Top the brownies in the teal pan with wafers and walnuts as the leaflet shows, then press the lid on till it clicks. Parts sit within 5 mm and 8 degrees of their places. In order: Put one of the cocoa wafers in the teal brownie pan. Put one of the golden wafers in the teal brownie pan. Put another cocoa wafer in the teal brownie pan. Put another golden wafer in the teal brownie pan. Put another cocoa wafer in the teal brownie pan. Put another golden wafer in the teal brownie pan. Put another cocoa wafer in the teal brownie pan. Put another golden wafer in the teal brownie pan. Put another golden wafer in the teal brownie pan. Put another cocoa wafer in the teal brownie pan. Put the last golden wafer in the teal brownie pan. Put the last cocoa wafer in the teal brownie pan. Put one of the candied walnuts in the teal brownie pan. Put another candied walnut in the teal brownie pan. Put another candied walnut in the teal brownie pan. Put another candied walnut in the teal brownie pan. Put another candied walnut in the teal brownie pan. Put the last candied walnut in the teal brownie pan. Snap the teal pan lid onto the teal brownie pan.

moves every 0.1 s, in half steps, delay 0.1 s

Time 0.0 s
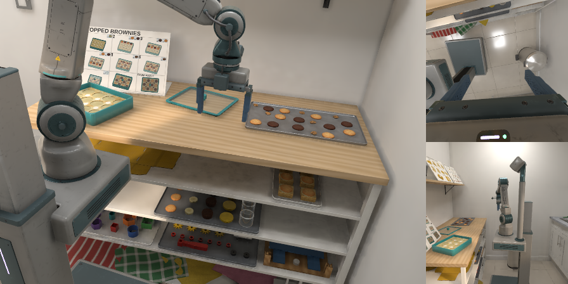C530 R511594449500600500596501471110e428508454

hold
B499500497
B496500490
B491500480
B486500469
B481501459
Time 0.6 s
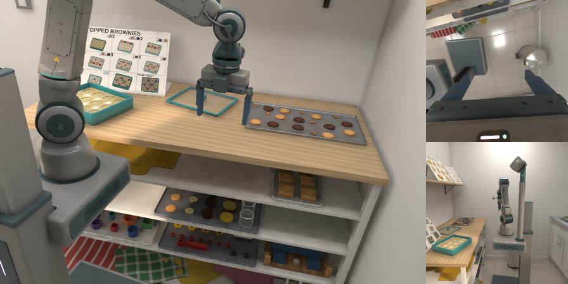C530 R510594444500600500595500468110e428508452

R500500497 B477501449
B473501441
B470502435
R499500499 B467502427
B465503422
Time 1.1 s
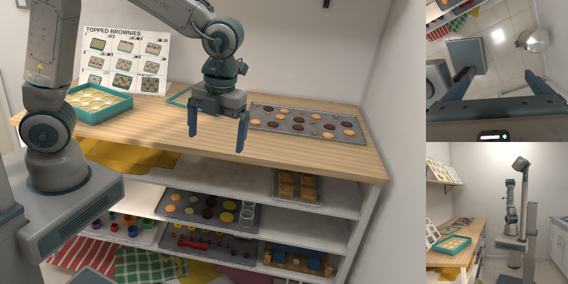C530 R504595406500600500585501448110e425508431

B463503419
B462503415
B461503414
B460504413
B460504414
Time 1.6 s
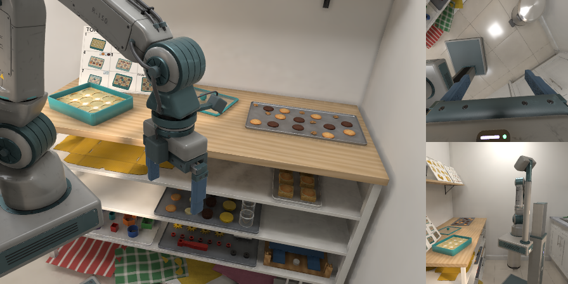C530 R482595359500600501566501425110e415508407

R498498499 B462503417
B464503422
B466503426
B468503430
B471502438
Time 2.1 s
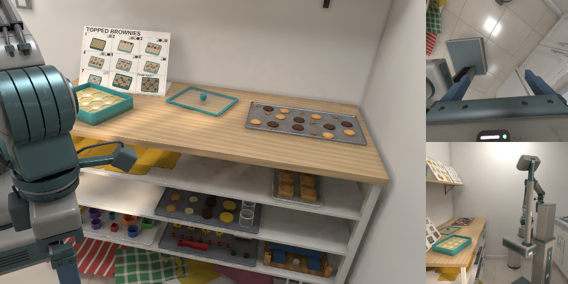C530 R449594323500600501542501409110e398508388

R502500502 B474502447
B478502455
B483501463
R502500502 B488501473
B492501483
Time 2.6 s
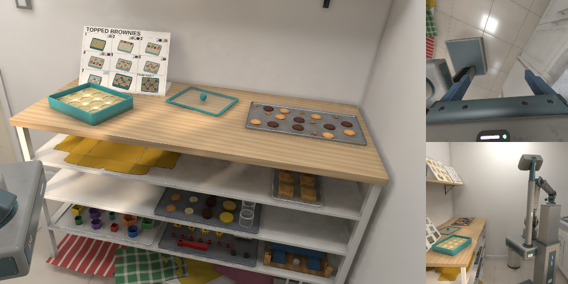C530 R428594308500600501528501404110e387508380

B497501490
R502500500 B506501492
B518501485
B531500472
R502502500 B543499457
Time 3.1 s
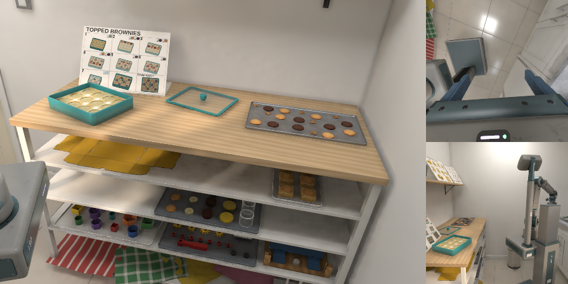C530 R430594307500600501525500403110e392508380

B553498447
R500500500 B560497443
B566496439
B569495438
B569495439
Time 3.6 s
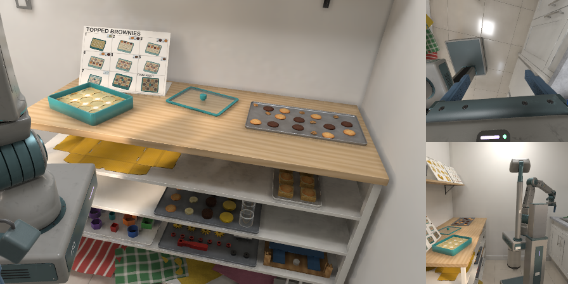C530 R443594301500600500506500400110e419508379

B566495443
B561496448
B553496456
B544497465
B532498476
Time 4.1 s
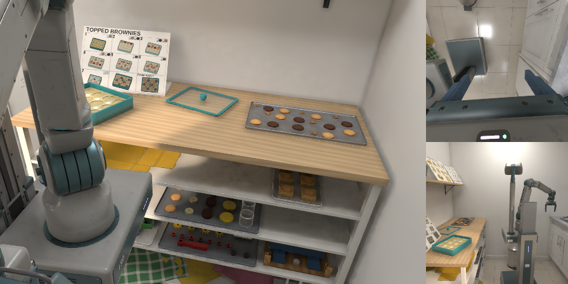C530 R455594292500600500489501401110e445508374

B519498488
R500500500 B507499498
B503499506
B504499513
B508499521
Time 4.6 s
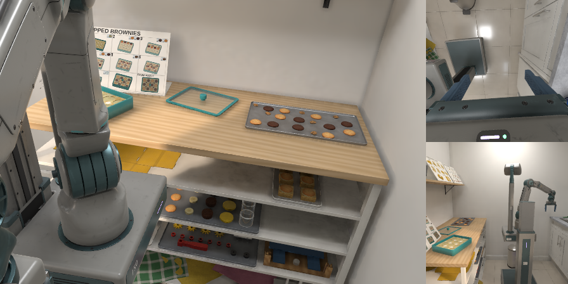C530 R458594291500600500487501401110e449508373

R503500501 B512499529
B515499537
B518499544
R503500501 B521500553
B523500560
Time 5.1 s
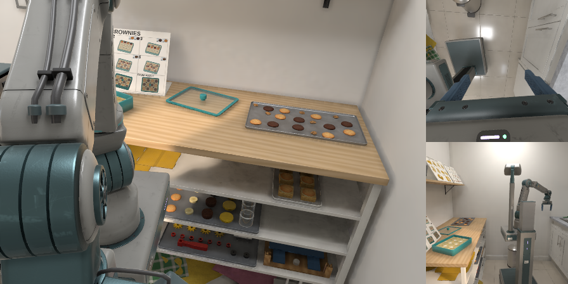C530 R476594294500600501498501400110e458508375

B526501568
B528501573
B531502580
B532502585
B534503590
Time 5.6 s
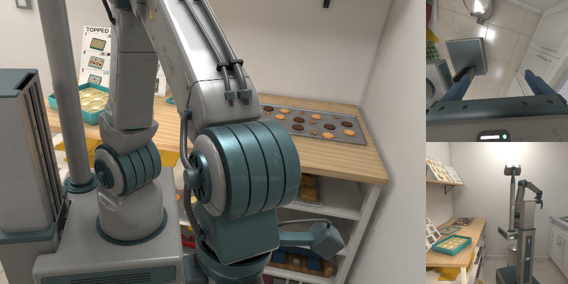C530 R516594310500600501523501403110e479508383

R502500502 B535503592
B537503594
B538504595
B539504597
B539504597
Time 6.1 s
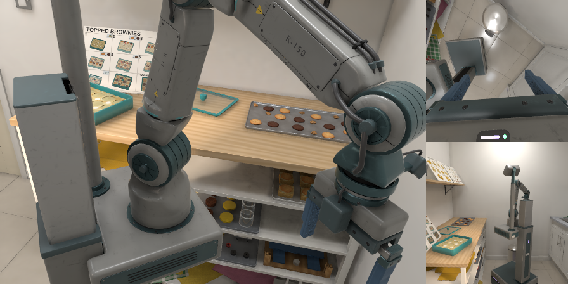C530 R553595338500600501549501413110e495508396

B539504594
B538504594
B538504593
B537504590
B536504586
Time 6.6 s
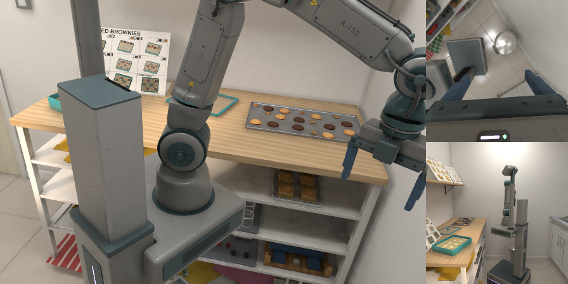C530 R584595381500600501574501433110e511508418

B534504582
B533504576
B531504571
B529503565
R499500499 B526503559
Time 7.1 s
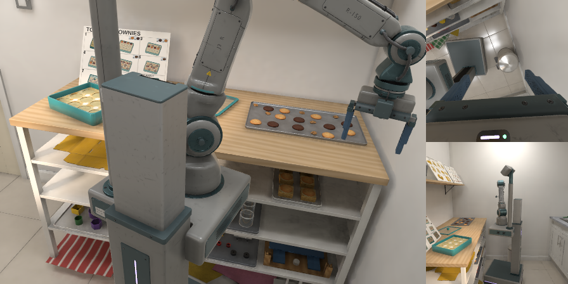C530 R599595426500600500590501457110e518508441

B524503553
R500500497 B521502548
B519502541
B515502535
B512502530
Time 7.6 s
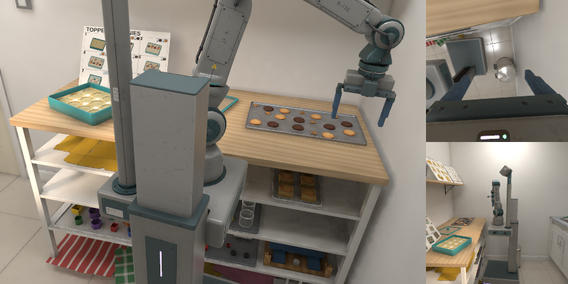C530 R602595456500600500596501473110e520508457

B509502522
R499498498 B506502515
R501498497 B503502508
hold
hold
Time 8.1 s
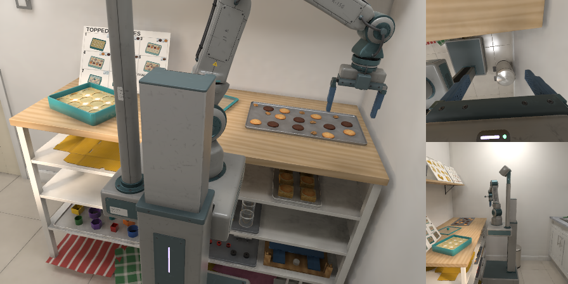C530 R602594465500600500598500479110e519508463

hold
R493508520500496500460 B500500500
R484516546500492500460
R476524576500488500460
R468532594500486500485
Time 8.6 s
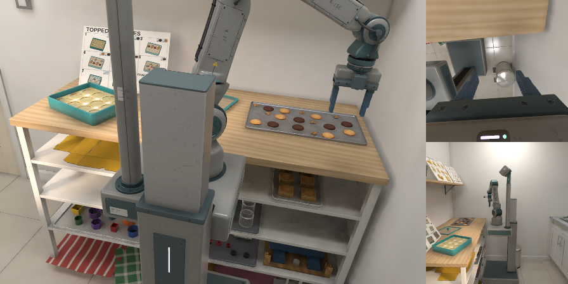C530 R599597473500600500599501483069e518508464

R463538613500482500500
R459544622500480500500
R457544628500480500500
R457544628500480500500
R457544628502480499500
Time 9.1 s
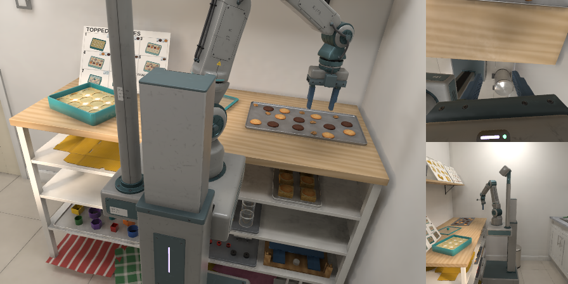C530 R590607500500600500600500498060e518509470

R457546628503478501500
R456548626503478501500
R458550625500478500500
R458554625500480500500
R461558621500480500500
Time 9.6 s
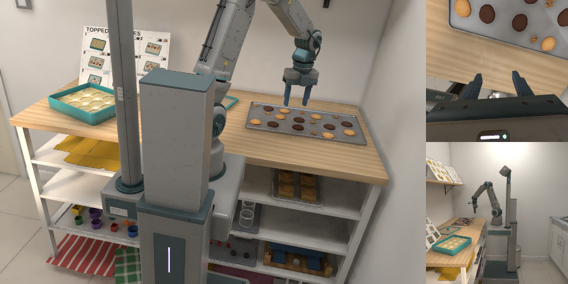C530 R578620535500600499598500519060e524514487

R463564613502480499500
R467568599502480499500
R473570578503480501500
R481566556503482501500
R489554534502486499500
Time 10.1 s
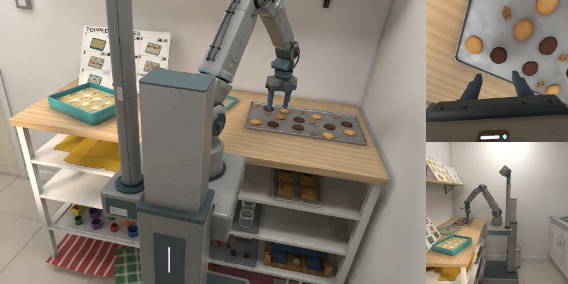C530 R571637558500600500593501536060e530524504

R495542516502490499500
R498524504
hold
R500500500500500500500
hold
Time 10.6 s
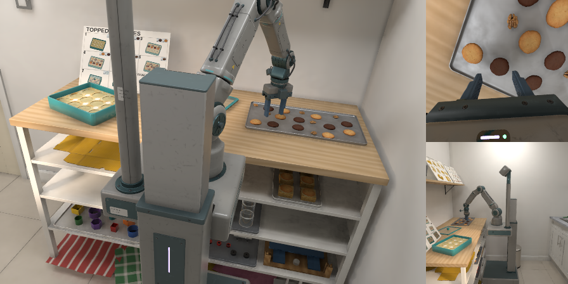C530 R570643560500600500592500540060e532527507

hold
R505516502
R510532506
R510542506
R504536502
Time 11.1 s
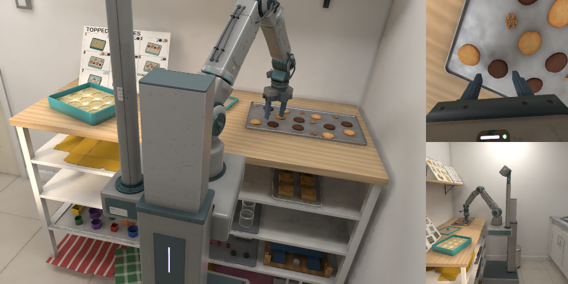C530 R572648561500600500592500540060e534530510

R500520500
hold
R500500500
hold
R500502500
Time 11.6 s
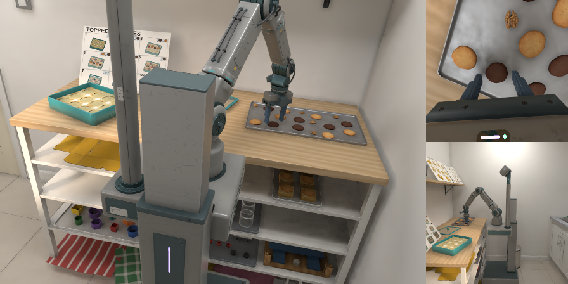C530 R572651561500600500592500540060e535532511

R498512501
R498522501
R497520499
R500512500
hold
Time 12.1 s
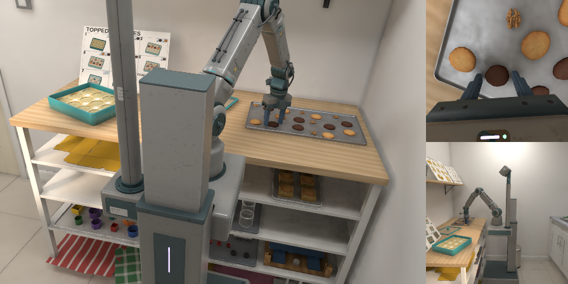C530 R571654561500600500592500540060e536533512

R500502500
R500500500500500500483
hold
hold
hold
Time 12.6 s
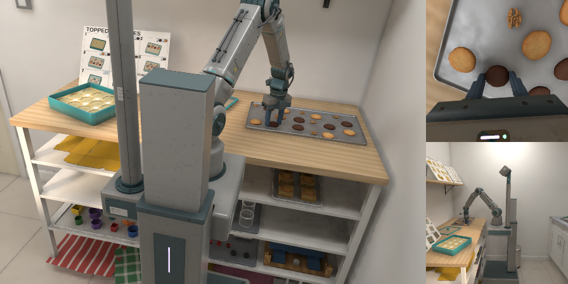C530 R572655561500600500592500540047e536533512

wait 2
R500478500
R496454500
R477430504
R453420506
R419422511
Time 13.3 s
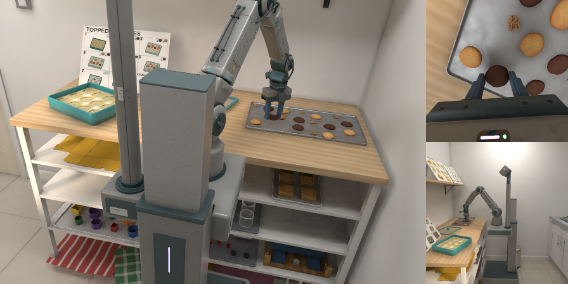C530 R567643562500600500592500540047e530527507

R392434513
R375454515
R369470517
R366482516
R364488515
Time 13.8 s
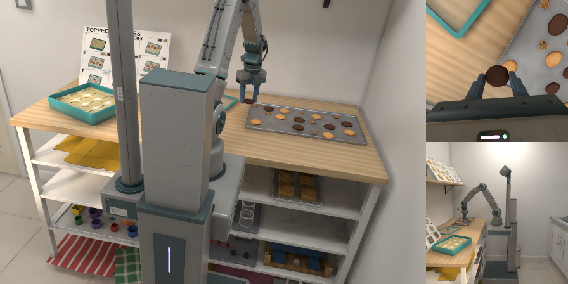C530 R540632565500600500592500540047e517519502

R364494515
R364496515
R364498515
R364500515
R364502515
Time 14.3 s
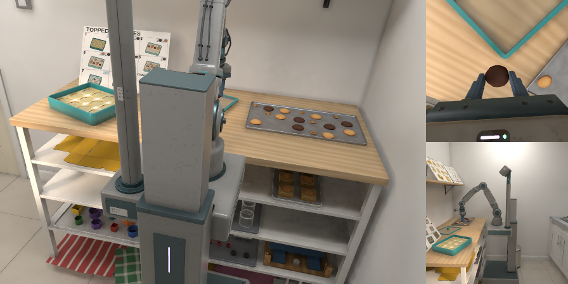C530 R502630569501600500592499540047e501517502

R365500517
R365500517
R364500515
R364500515
R364500515
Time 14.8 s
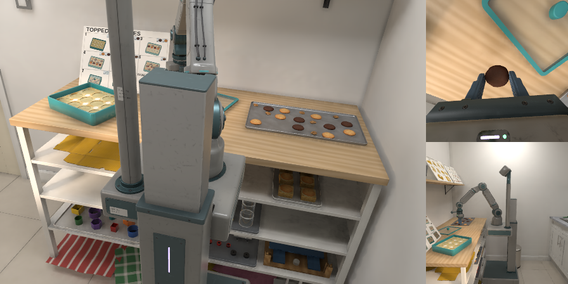C530 R467630573501600500592499540047e488520506

R365500514
R364500515
R365502517
R366506516
R373510515
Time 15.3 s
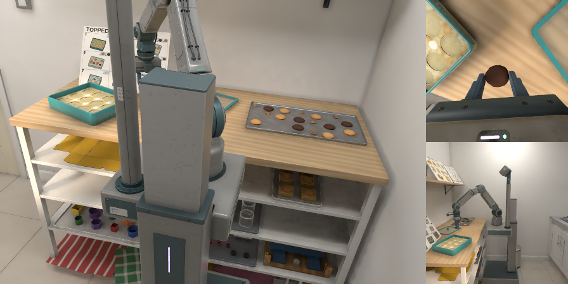C530 R436631577501600500592499540047e476526512

R381514513
R400520511
R422526508499498503500
R450530505
R474530503
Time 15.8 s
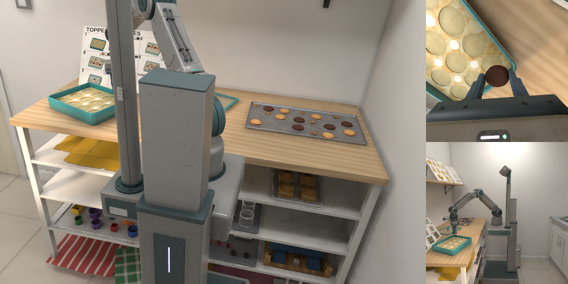C530 R411635580500600499592500540047e461538518

R491520500
hold
hold
hold
R500516500
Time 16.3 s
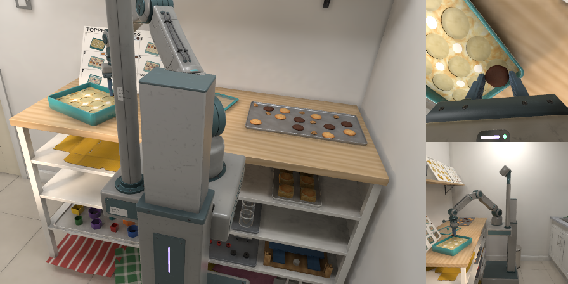C530 R408639580500600500591500540047e458541520

R502532499502500499500
R502538499
R500532500
R500522500
R502514499
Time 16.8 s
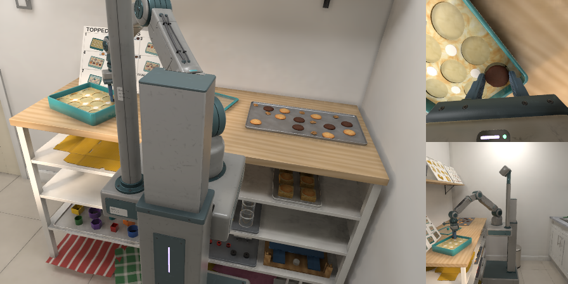C530 R408646580500600500591500540047e457544522

R502506499
R502502499500500500514
R500500500500500500506
hold
hold
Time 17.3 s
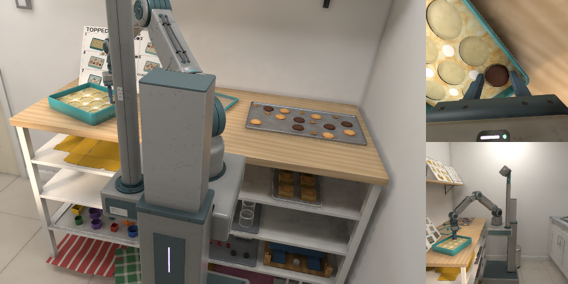C530 R409647580500600500591500540053e457544522

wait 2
R500478500
R504456500
R527436499
R559432494
R594444491500498500500
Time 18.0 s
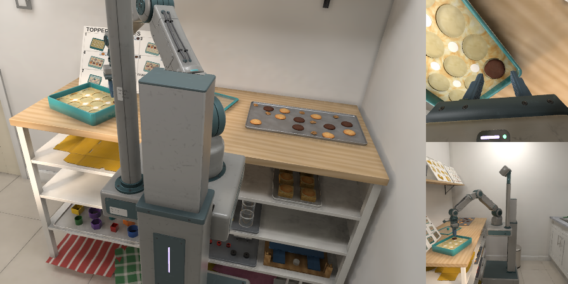C530 R414636579500600501591500540053e462537518

R619462488500496500506
R633478487500494500500
R636486485500490500500
R636492485499488498500
R636496485499488498500
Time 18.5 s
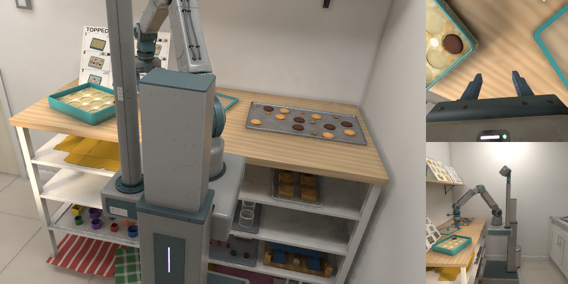C530 R446631576500600501588500547059e480524510

R635498488497488499500
R636498485498486501500
R636500485500486500500
R636500485502488499500
R637500487499488498500
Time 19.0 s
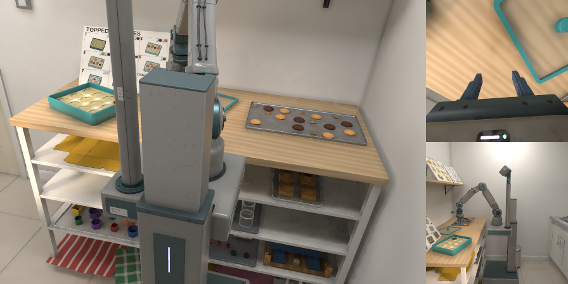C530 R477630572499600500583500556059e493519506

R637500487499488498500
R637500487499486498500
R636502485500486500500e542498490
R636506485500486500500e544502496
R635510486500488500500
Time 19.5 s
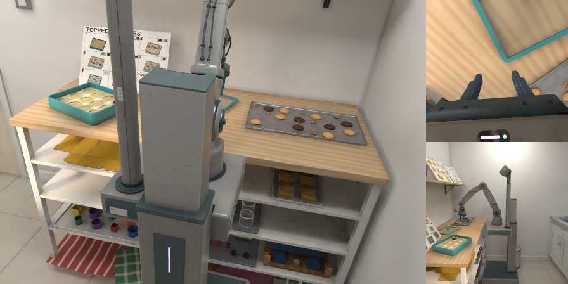C530 R515631569499600500575501566059e508517501

R635518486499488498500
R633526487499488498500
R621540487501488497500
R608550487502488499500
R579560490500492500500
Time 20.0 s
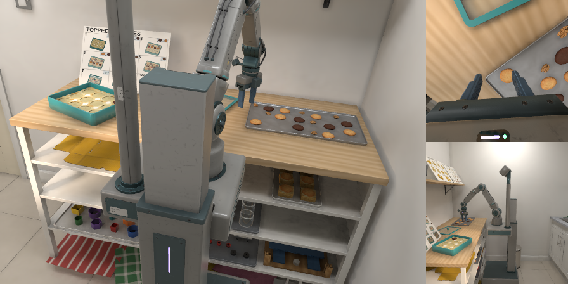C530 R544638566500600500568500573059e520521504

R553562495500494500500
R524556498
R509542500
R502524499
hold
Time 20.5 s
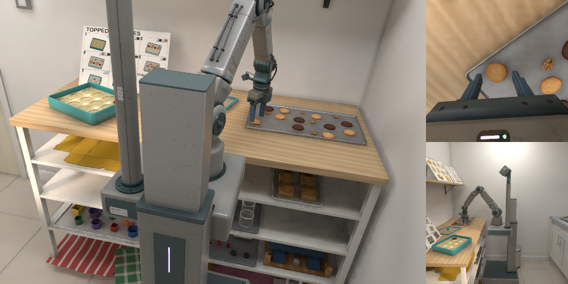C530 R554651565499600500566500575059e530529510

hold
hold
R499510498
R499520498
R499520498
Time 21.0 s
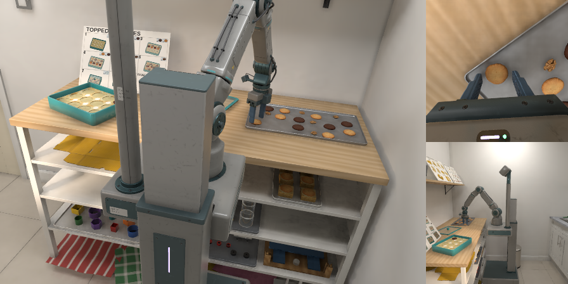C530 R554653564500600500566500575059e530530511

R500512500
hold
hold
R500500500499500498483
hold
